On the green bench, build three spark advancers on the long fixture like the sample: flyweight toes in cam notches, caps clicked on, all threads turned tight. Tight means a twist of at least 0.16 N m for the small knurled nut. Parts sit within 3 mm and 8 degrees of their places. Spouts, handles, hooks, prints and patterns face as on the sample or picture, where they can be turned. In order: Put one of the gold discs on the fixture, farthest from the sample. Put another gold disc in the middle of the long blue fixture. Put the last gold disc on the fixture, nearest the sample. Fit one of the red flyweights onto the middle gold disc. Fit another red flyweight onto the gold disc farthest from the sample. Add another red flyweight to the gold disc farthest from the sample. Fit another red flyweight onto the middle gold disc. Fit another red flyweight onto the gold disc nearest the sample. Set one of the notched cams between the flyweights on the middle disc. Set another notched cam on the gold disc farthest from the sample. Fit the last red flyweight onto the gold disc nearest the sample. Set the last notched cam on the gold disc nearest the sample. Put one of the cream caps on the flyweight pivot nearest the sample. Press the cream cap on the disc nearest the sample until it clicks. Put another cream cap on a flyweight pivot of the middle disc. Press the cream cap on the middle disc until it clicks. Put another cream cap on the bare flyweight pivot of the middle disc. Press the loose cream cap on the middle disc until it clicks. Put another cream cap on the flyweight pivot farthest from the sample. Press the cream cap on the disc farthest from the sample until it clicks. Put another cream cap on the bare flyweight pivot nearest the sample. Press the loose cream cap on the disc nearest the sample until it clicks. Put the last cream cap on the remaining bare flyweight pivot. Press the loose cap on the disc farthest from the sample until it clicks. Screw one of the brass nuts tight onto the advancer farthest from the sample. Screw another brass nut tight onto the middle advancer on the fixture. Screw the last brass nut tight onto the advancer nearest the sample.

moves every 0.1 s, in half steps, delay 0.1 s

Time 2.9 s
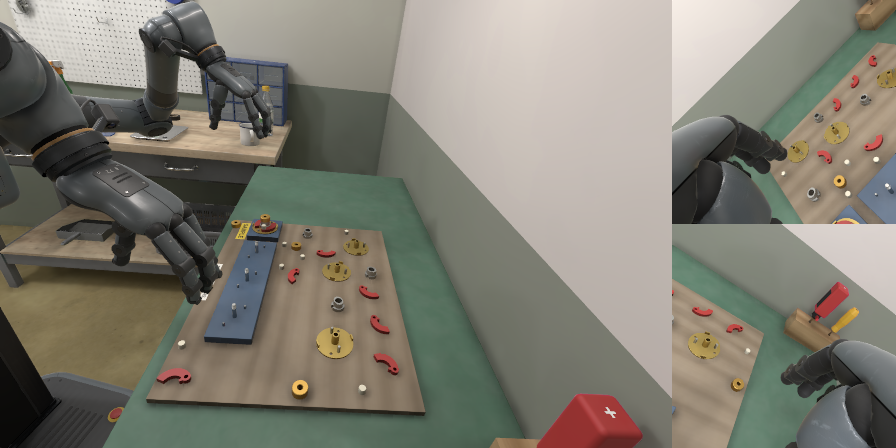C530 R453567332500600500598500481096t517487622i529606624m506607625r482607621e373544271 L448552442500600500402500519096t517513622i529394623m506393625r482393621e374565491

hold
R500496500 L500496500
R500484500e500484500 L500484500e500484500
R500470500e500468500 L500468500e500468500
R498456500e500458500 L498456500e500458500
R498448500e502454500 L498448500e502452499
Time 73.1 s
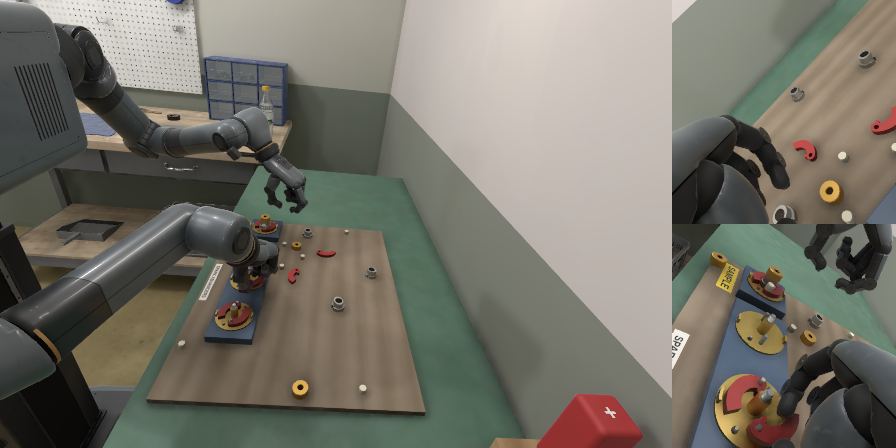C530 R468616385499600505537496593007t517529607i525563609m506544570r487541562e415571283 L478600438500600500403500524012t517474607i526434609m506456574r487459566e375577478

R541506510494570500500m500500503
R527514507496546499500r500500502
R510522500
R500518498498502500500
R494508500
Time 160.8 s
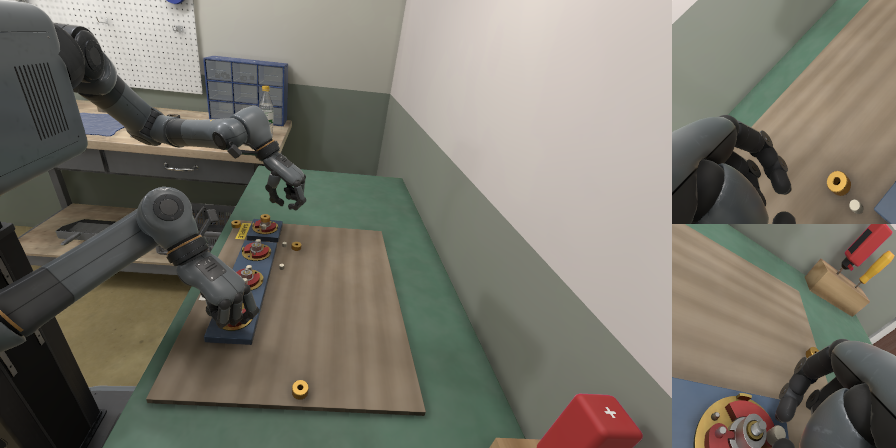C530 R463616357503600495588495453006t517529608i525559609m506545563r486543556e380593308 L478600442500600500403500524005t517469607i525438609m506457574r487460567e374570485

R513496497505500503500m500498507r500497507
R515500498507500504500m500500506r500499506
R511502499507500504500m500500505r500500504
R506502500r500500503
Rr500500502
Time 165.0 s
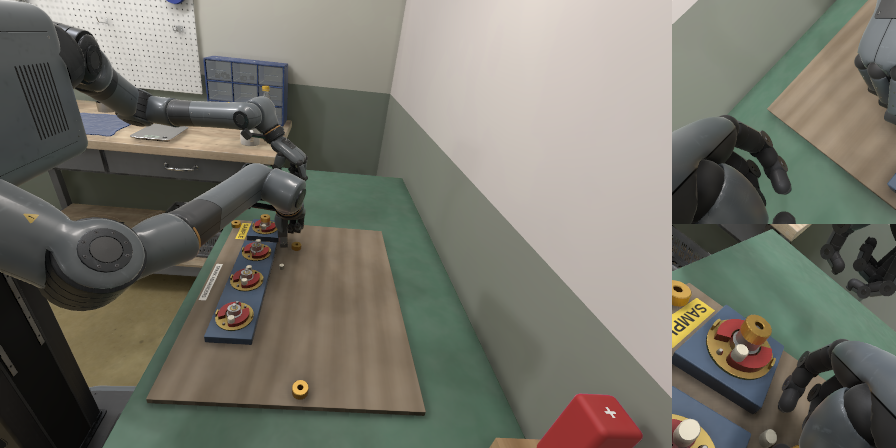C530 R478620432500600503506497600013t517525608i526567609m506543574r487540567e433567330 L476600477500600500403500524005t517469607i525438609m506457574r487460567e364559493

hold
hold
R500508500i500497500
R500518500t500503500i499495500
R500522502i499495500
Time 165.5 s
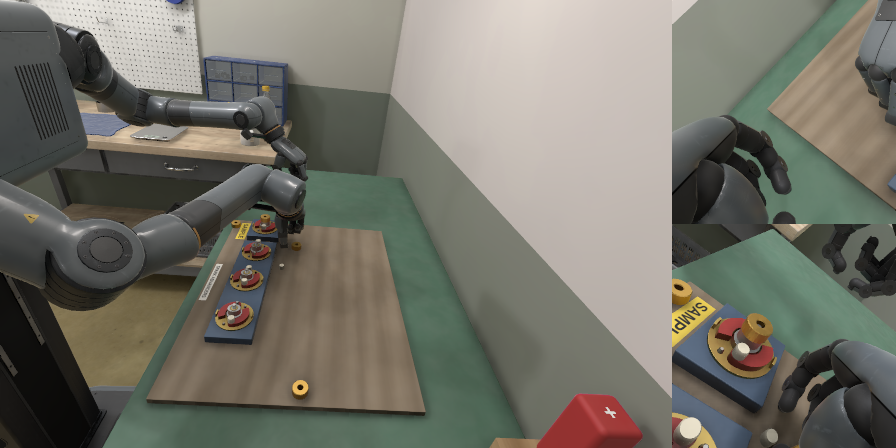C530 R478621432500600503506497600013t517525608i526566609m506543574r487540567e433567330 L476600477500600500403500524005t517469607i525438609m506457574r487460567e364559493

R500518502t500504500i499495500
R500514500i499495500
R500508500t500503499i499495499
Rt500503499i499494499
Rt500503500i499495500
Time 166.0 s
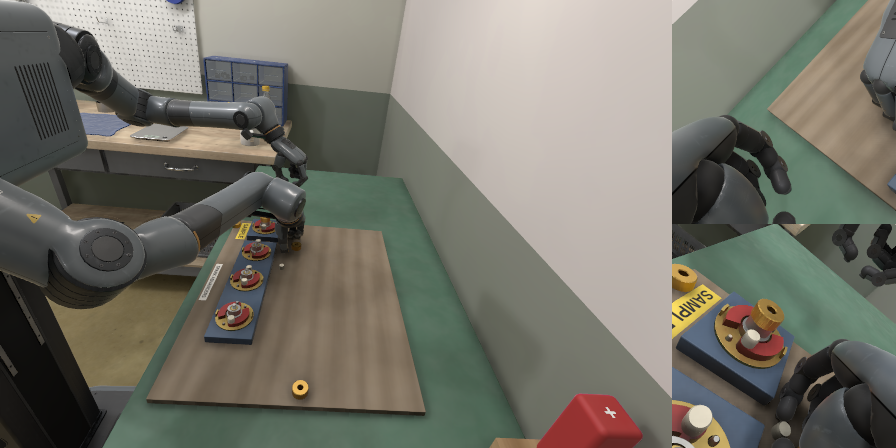C530 R478625432500600503506497600004t517530608i525558609m506543574r487540567e432568331 L476600477500600500403500524005t517469607i525438609m506457574r487460567e364559493

Rt500499500i500499500
Rt501501498i500499498m500500499r500500499
Rt501504497i500497497m500500497r500500497
Rt501504498i500497498
Rt501505499i500496499m500500497r500500497
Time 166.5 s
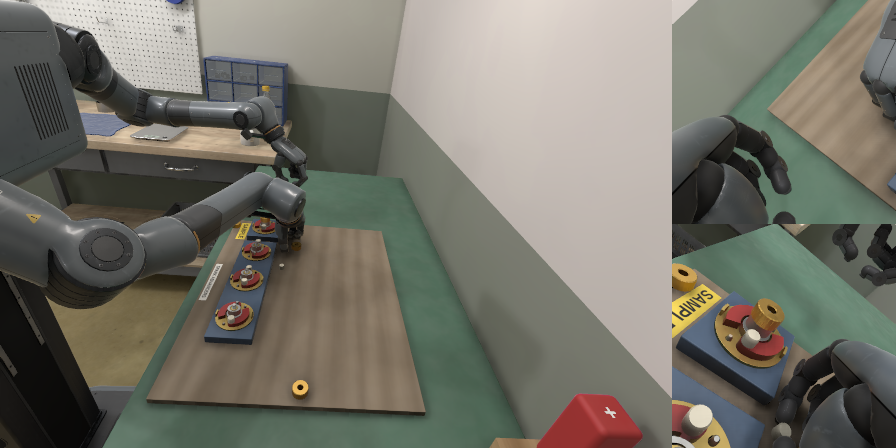C530 R478625432500600503506497600001t517531607i525555608m506543573r487540565e432568331 L476600477500600500403500524005t517469607i525438609m506457574r487460567e364559493

Rm500500497r500500497
Rm500500497r500500497
Ri500495498m500500497r500500497
Rm500500497r500500497
hold
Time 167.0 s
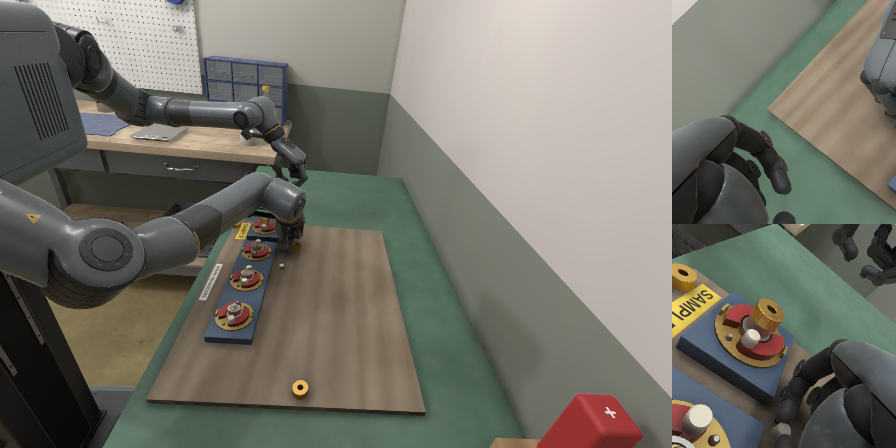C530 R478625432500600503506497600001t517532607i525555609m506544568r487540561e432568331 L476600477500600500403500524005t517469607i525438609m506457574r487460567e364559493

Rm500500497r500501498
hold
R500492500
R499480498500502500500m500501499r500501499
R496466493500512500500
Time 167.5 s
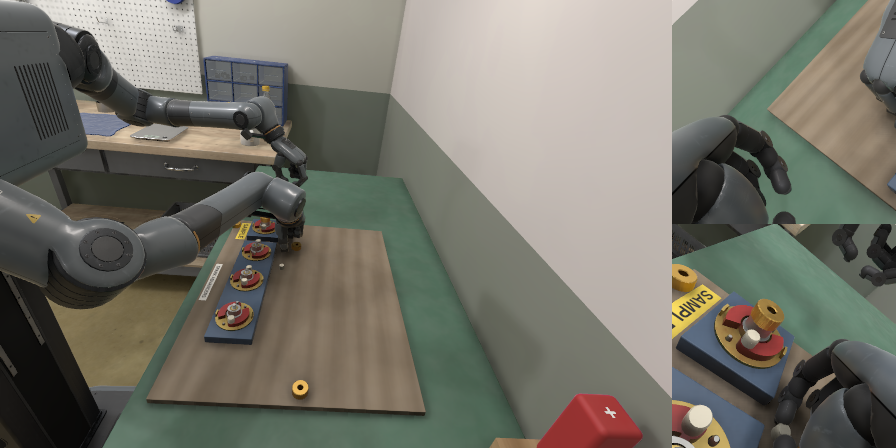C530 R478624432500600503506497600001t517532607i525555609m506544564r487541558e432567331 L476600477500600500403500524005t517469607i525438609m506457574r487460567e364559493

R491456485500524500500
R484444475500544500500
R478440466500564500500e483524446
R473460460500576500500e471530458
R471486458500582500500e463534474
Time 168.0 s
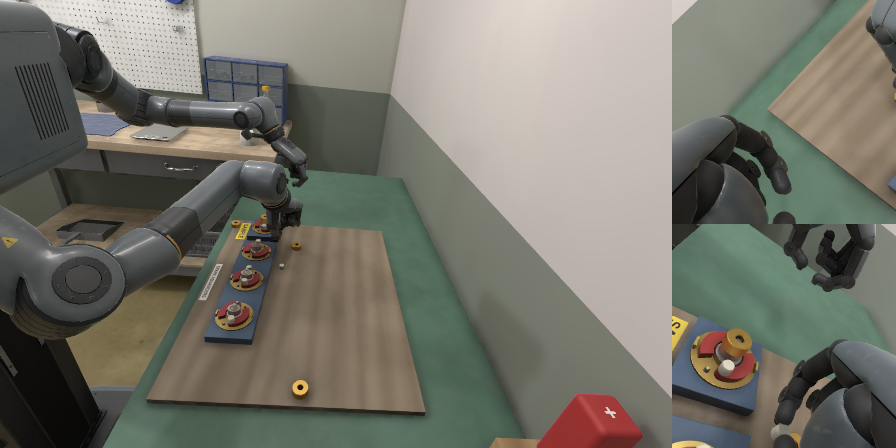C530 R475612427501600503538497593001t517532607i525555609m506544564r487542557e430572321 L476600477500600500403500524005t517469607i525438609m506457574r487460567e364560493

R471498460500584500500e464532489
R471502460498584500500e457534506
R471502460498582500500e451534523
R470502462498578500500e453530531
R475512469498566500500e462524530
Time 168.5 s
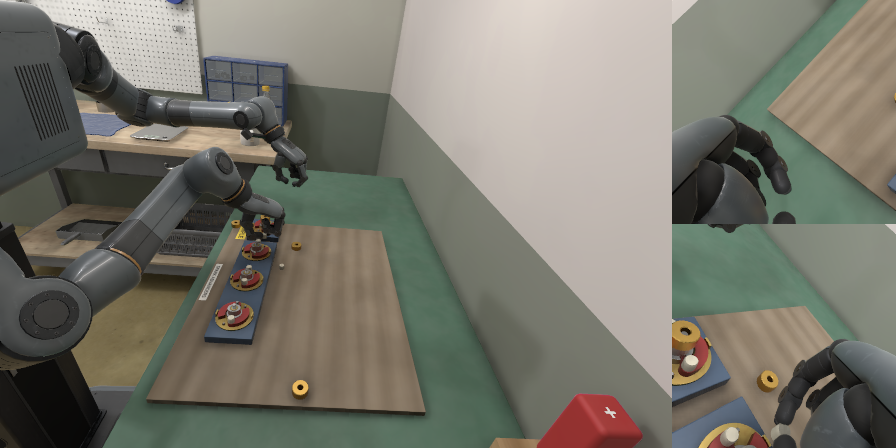C530 R467610415503600502592497539001t517532607i525555609m506545564r487542557e418581319 L476600477500600500403500524005t517469607i525438609m506457574r487460567e364559493

R481522477498550500500
R489522487498528500500
R497518495
R500510500
R498504500500500502500
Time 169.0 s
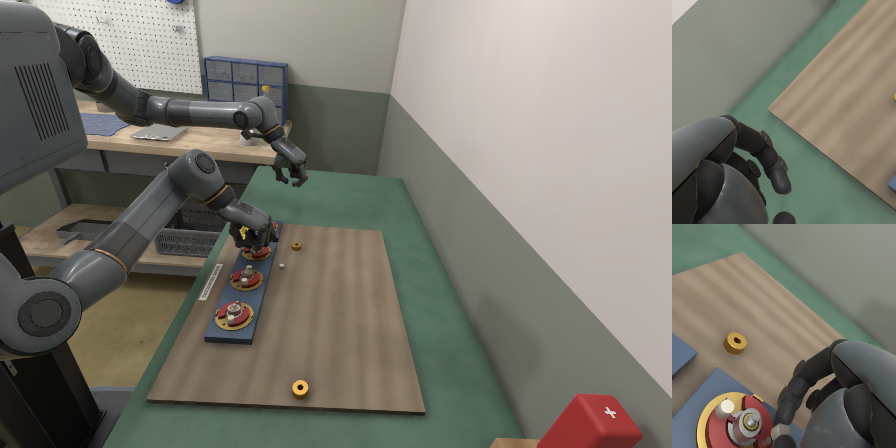C530 R463614410504600500600496502001t517532607i525555609m506545564r487542557e411585324 L476600477500600500403500524005t517469607i525438609m506457574r487460567e364560493

hold
R500500500
R500500500499500498500
R500504500497500495500
R500508500496500493500
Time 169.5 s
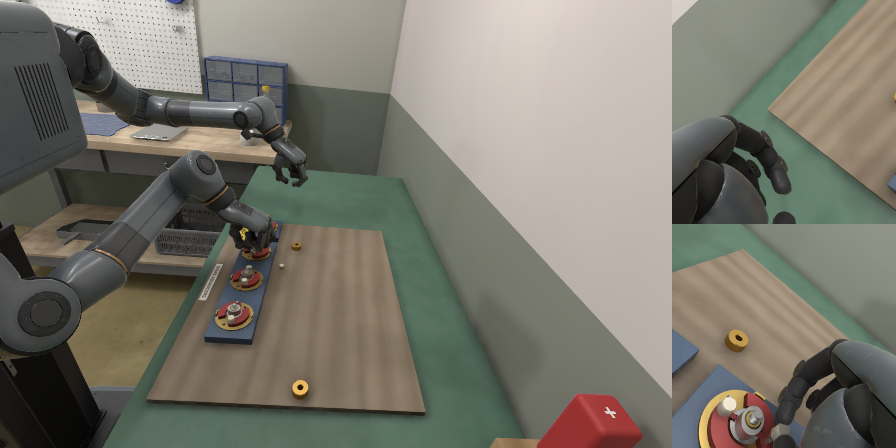C530 R463614410503600500600497501001t517532607i525555609m506545564r487542557e411585324 L476600477500600500403500524005t517469607i525438609m506457574r487460567e364560493

R500510500498500493500
R500508500
R500508500
R500508500
R500506500
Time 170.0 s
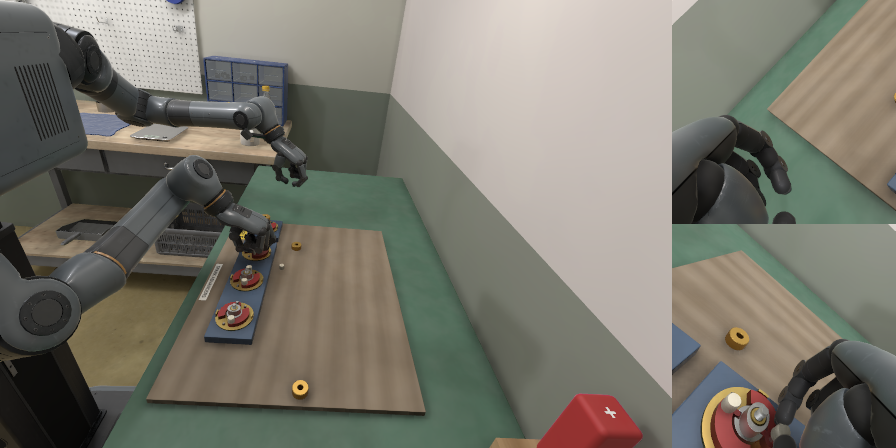C530 R463617410508600498600492501001t517532607i525555609m506545564r487542557e411585324 L476600477500600500403500524005t517469607i525438609m506457574r487460567e364560493

R500506500
hold
hold
hold
Rt500502499i500497498
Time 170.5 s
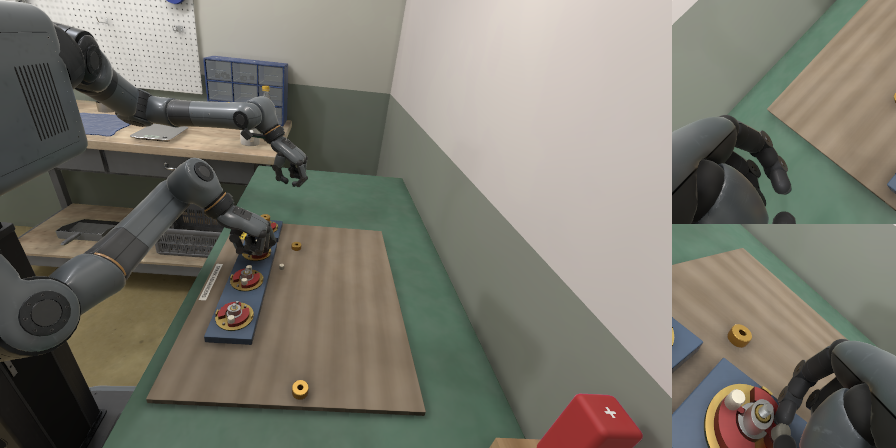C530 R463618410508600498600493501001t517532607i525555609m506545564r487542557e410586324 L476600477500600500403500524005t517469607i525438609m506457574r487460567e364560493

Rt500501500i500499500
Rt500499500i500501500
R500498500t500498500i500502500
R500494500t500498500i500502500
R500488500t500497500i500503500
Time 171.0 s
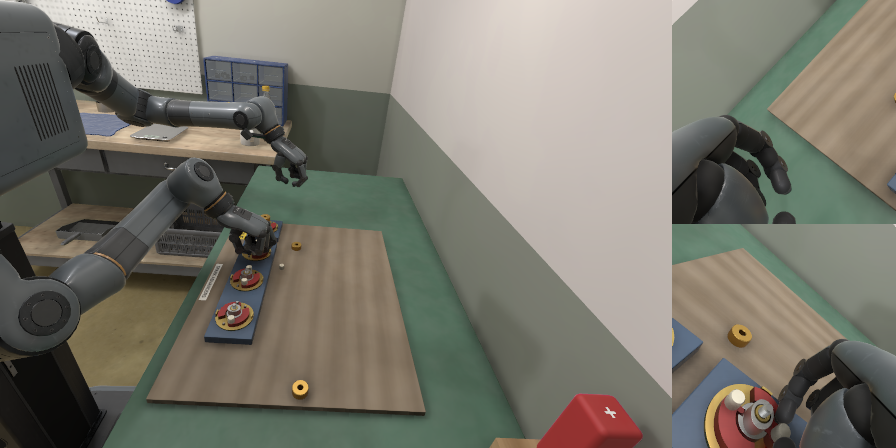C530 R463618410507600498600493501004t516530607i525556609m506545564r487542557e410586324 L476600477500600500403500524005t517469607i525438609m506457574r487460567e364560493

R500484500i500503500m500500501
R502484500500500502500t501500500i501504500m500499505r500499505
R508490502500500506500t501503500m500499507r500498506
R512496503502500509500m500499507r500498506
R512502503504500509500m500500506r500500505
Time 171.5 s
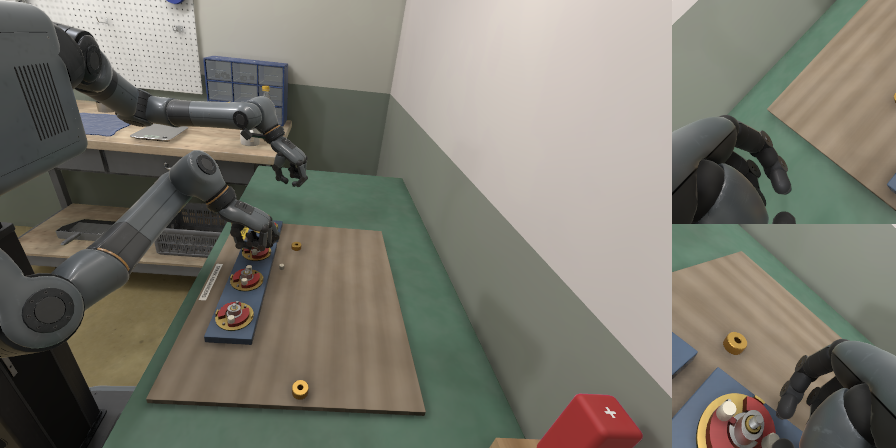C530 R464614411504600498600496502006t517530607i525561609m506543570r487540562e411585325 L476600477500600500403500524005t517469607i525438609m506457574r487460567e364560493

R511502505504500507500
R505502503
R502500500r500500501
hold
Rm500500501
hold
R500502498
R503508497
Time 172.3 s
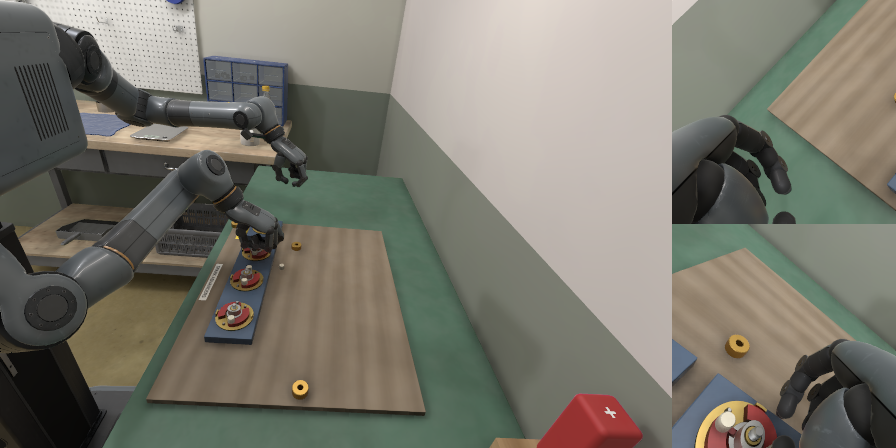C530 R466615411500600500600500502005t517531607i525561609m506543575r487540566e412585326 L476600477500600500403500524005t517469607i525438609m506457574r487460567e364560493

R501516496
R497524495
R495532495498500501500
R495540495t500498503e498502491
R500538494t499497504
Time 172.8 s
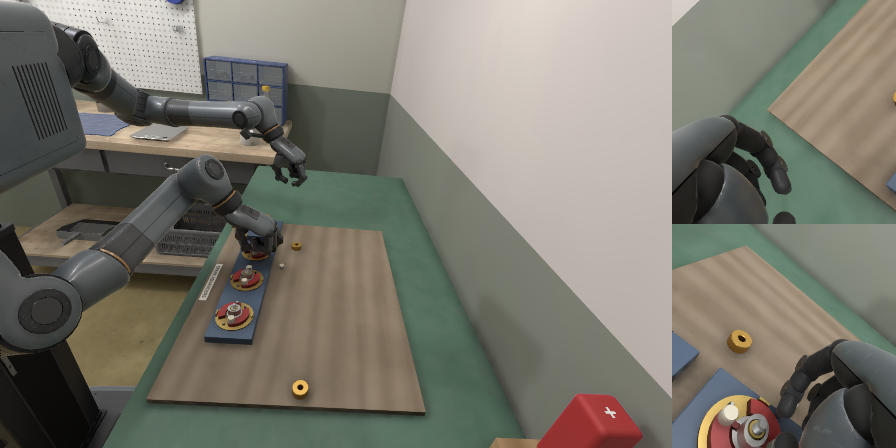C530 R465617411501600501600499502002t518534604i525561609m506543575r487540566e411585326 L475600477501600500403501524005t517469607i525438609m506457574r487460567e364559493

R503534495t499495506
Rt499493508
Rt499492509
R504534493t499491510
R504538493t499490510
R504542493t499489511
R504544491t498488511
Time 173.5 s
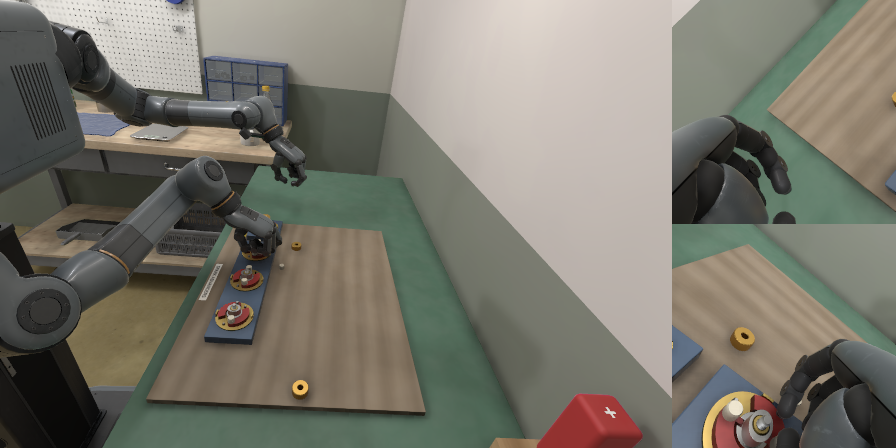C530 R465618411500600501600500502001t518535602i525561609m506543575r487540566e411585325 L475600476501600500403501524005t517469607i525438609m506457574r487460567e364560493

Rt498487512
Rt498486512
Rt498485512
R502542492t498480512i501504500
R501516496498500501500t498478511i501506500
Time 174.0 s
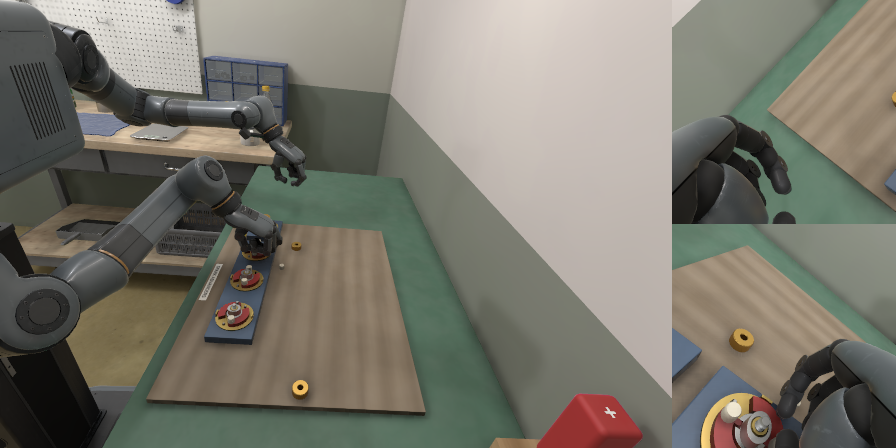C530 R465617411500600502600500502001t518535604i525561609m506543575r487540566e411585325 L475600476501600500403501524005t517469607i525438609m506457574r487460567e364560493

R500490498500494500500t498478510
R502482499499478498500t498479507
R509484496499460498500t498486503
R520486495500438498500t500505496e535476441
R529494493500420498500t501512494
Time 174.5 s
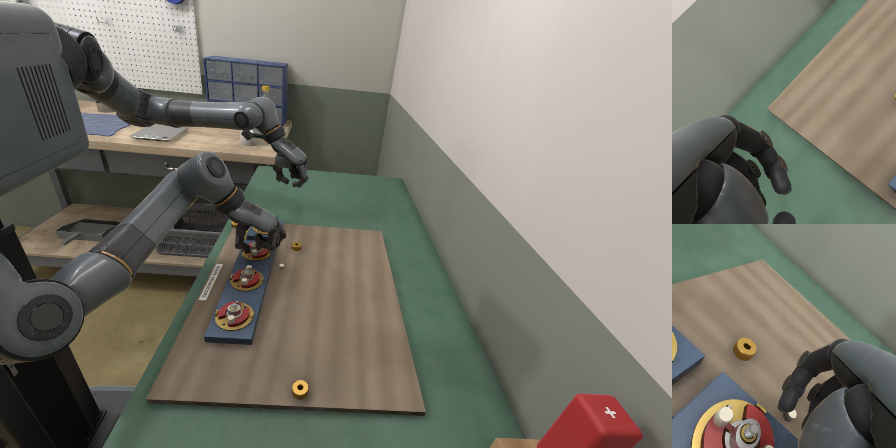C530 R467614411500600501598500518026t516512614i526567609m506543575r487540566e414584321 L476600477500600500403500524005t517469607i525438609m506457574r487460567e364560493

R533500492500412498500t501512494
R533500494502410500500
R530502495502410500500
R530506495502412499500
R528518495502422499500
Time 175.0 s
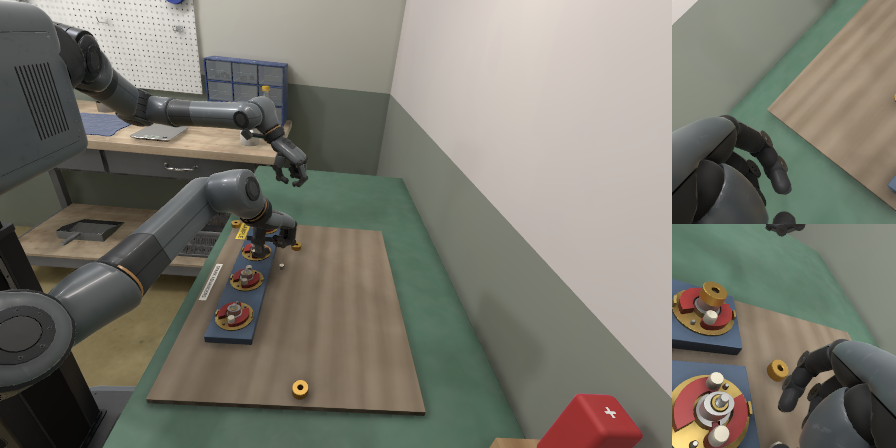C530 R474614409500600501555499584014t517525608i526567609m506543575r487540566e427572305 L476600477500600500403500524005t517469607i525438609m506457574r487460567e364559493

R524530496502434500500
R516530496502456500500
R508518500502478500500
R502508500
hold
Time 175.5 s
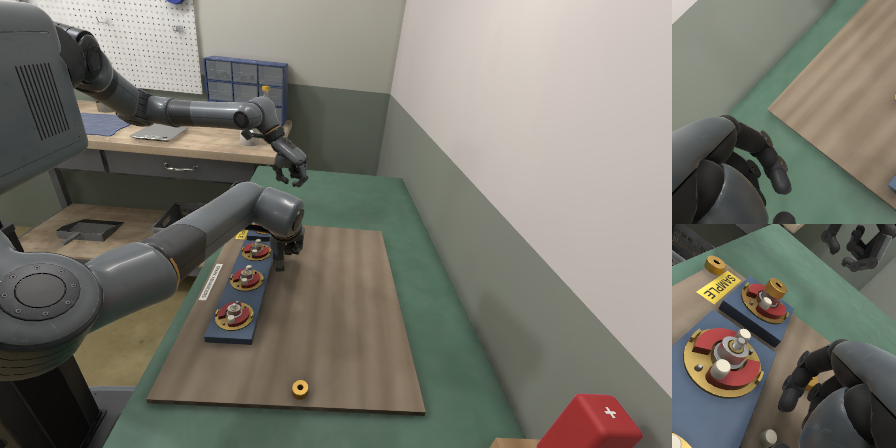C530 R479620408500600502506498600013t517525608i526567609m506543575r487540566e436562306 L476600477500600500403500524005t517469607i525438609m506457574r487460567e364559493

hold
hold
R500510500i500497500
R500520500t500502500i500495500
R500522500i500495500
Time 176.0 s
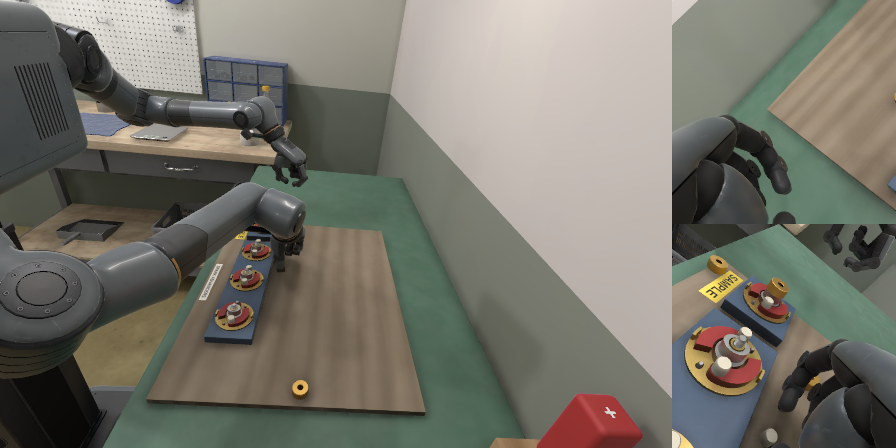C530 R480621408500600502506498600013t517525608i526567609m506543575r487540566e436562306 L476600477500600500403500524005t517469607i525438609m506457574r487460567e364559493

R500520500t500504500i500495500
R500516500i500495500
R500508500t500503500i500494500
R500502500t500503500i500494500
Rt500503500i500494500
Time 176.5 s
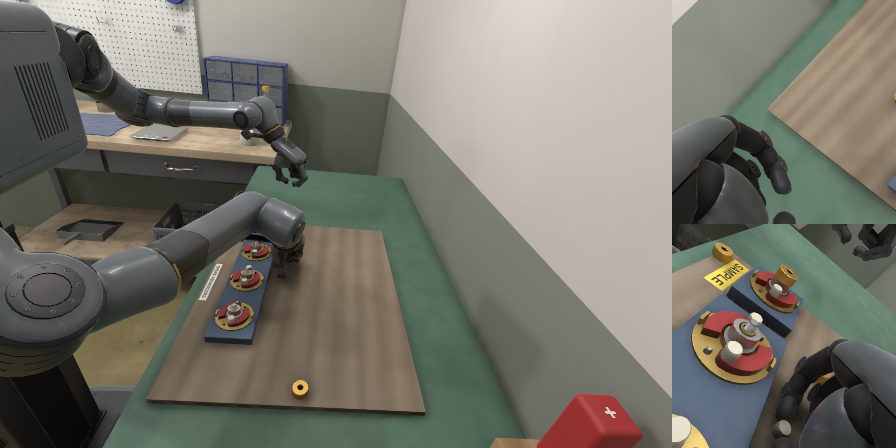C530 R480625408500600502506498600005t517530608i525558609m506543575r487540566e435563308 L476600477500600500403500524005t517469607i525438609m506457574r487460567e364559493

Rt500499500i500499500
Rt500501499i500498498m500500499
Rt501504498i500496497m500500497r500500497
hold
Rt501505498i500495498m500500497r500500497
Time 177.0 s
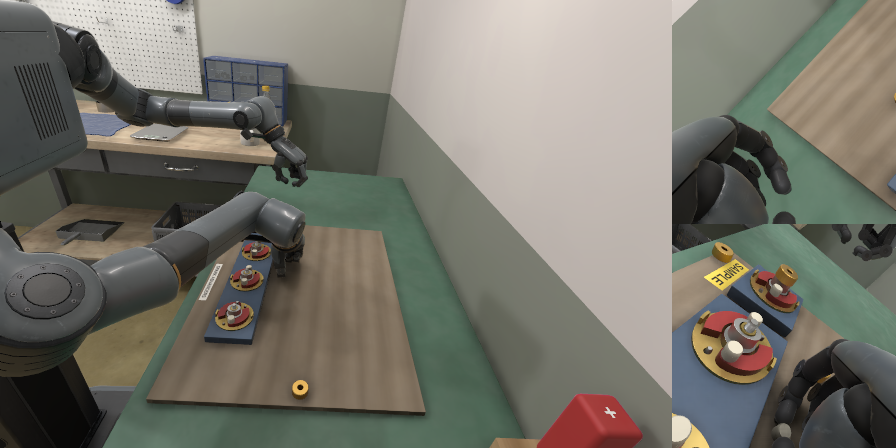C530 R480625408500600502506498600002t517531607i525555609m506543574r487540566e435563308 L476600477500600500403500524005t517469607i525438609m506457574r487460567e364559493

R500492500m500500497r500500497
R499480498500498500500t501505499m500500497
R493466486500488500500m500500497r500500497
R487456468500474500500
R475444442500452500500t501505498m500500497r500501497
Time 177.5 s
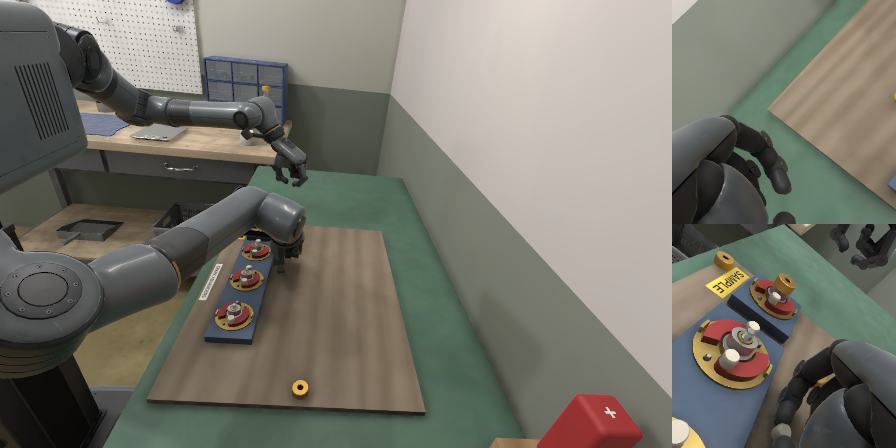C530 R479621407500600502502498600001t517531607i525554609m506544569r487541561e436562306 L476600477500600500403500524005t517469607i525438609m506457574r487460567e364559493

R465440419500430502500
R457458407500418502500m500500497r500501498
R456486402500414502500
R456508404500414502500
R460518412500422502500i500495497m500501498r500501499
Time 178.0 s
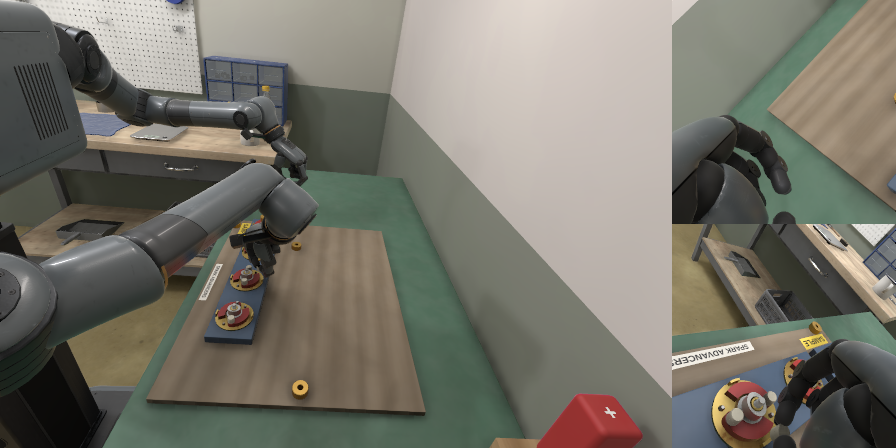C530 R469610386499600502443498582001t517532607i525554609m506544565r487542557e438553294 L476600477500600500403500524005t517469607i525438609m506457574r487460567e364559493

R471522435499442504500
R482518458498462501500
R491510479498482501500
hold
hold
